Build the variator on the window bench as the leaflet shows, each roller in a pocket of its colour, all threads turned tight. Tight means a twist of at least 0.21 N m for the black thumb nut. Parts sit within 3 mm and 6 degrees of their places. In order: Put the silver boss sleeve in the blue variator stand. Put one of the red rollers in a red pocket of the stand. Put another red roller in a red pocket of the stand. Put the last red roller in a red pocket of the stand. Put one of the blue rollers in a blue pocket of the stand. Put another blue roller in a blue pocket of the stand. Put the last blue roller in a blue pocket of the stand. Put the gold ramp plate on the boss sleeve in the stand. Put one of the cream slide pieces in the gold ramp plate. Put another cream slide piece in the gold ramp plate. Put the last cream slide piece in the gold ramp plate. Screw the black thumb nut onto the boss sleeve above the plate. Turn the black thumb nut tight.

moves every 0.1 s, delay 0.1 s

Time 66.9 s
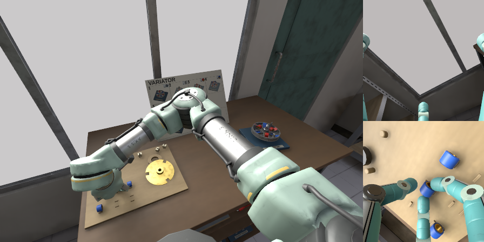C536 R441628326484591539535542416020t500482647i516510647m485509647e507556341 L369533259468507595595505531142t500582647i571459647m429459647e372590175 E470536

Rt500505500i495498500m505497500
Rt500505500i500500499m501500500
Rt500505500i500501499
Rt500505500
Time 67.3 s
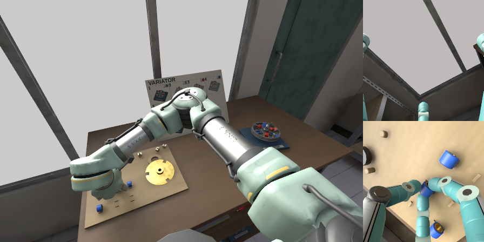C536 R441628326484591539535542416013t500488647i515508648m487507648e507556341 L369533259468507595595505531142t500582647i571459647m429459647e372590175 E470536

Rt500505500
R502499500t500501499i497499499m504498498
Rt500504497i492496497m509495496
Rt500507495i488494494m512493493
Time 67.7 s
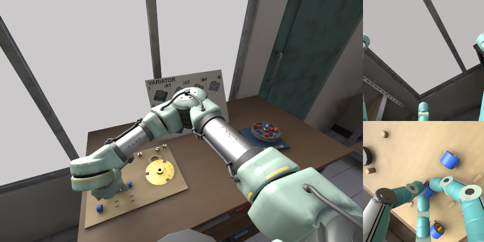C536 R441628327484591539535542416012t500492647i516509647m487507647e507556341 L369533259468507595595505531142t500582647i571459647m429459647e372590175 E470536

Rt500508496i488494494m512494494
R501497499
R501488499t500507496
R502477500
